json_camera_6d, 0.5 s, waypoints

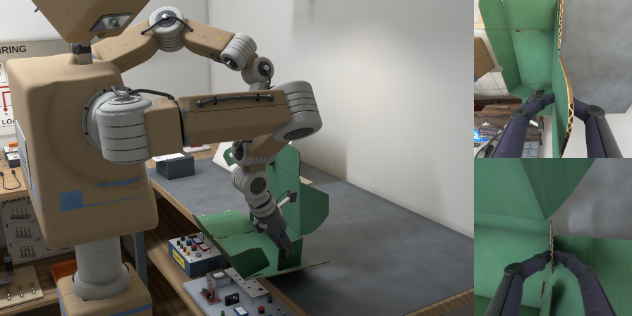R 119 226 1265, 38 76 53, 50 31 -81, 0, tips 0 -7 144, 0 5 145. L 90 7 1365, 16 99 4, 89 -16 44, 0, tips 0 11 144, 0 -2 144. Base. Camera 659, -2 -95 -30
{"right": {"position": [0.119, 0.226, 1.265], "rotation": [0.777, -0.574, 0.257, 0.499, 0.314, -0.807], "gripper": 0.000, "thumb": [0.000, -0.007, 0.144], "index": [0.000, 0.005, 0.145]}, "left": {"position": [0.090, 0.007, 1.365], "rotation": [-0.438, 0.036, 0.898, 0.885, -0.158, 0.438], "gripper": 0.000, "thumb": [0.000, 0.011, 0.144], "index": [0.000, -0.002, 0.144]}, "base": [0.000, 0.000, 0.000]}

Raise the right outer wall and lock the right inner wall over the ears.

{"right": {"position": [0.119, 0.234, 1.266], "rotation": [0.783, -0.566, 0.260, 0.496, 0.316, -0.809], "gripper": 0.000, "thumb": [0.000, 0.017, 0.130], "index": [0.000, -0.031, 0.118]}, "left": {"position": [0.093, 0.007, 1.368], "rotation": [-0.391, 0.031, 0.920, 0.908, -0.151, 0.391], "gripper": 0.000, "thumb": [0.000, -0.013, 0.131], "index": [0.000, 0.031, 0.119]}, "base": [0.000, 0.000, 0.000]}
